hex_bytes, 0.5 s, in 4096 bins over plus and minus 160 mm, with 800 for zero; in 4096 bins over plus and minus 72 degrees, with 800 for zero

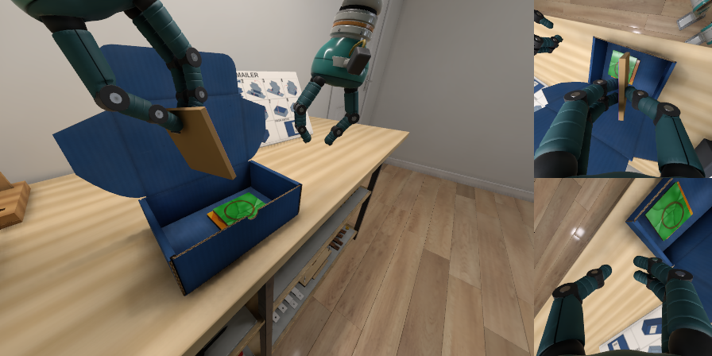R 99 98 340, -17 98 0, -98 -17 -1, 30, tips 0 -24 145, 12 22 147, -12 23 146. L -99 36 207, 31 92 25, -51 38 -77, 3, tips 0 10 145, 12 -11 146, -12 -10 147. Base. Head 0 30. Camera 247, 0 50 87, 100 0 0

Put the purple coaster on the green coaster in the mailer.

800800800800800800C2A80080080080080080080080080079765CD6492F80D93BFFF800800800800800800800800800800800800800800
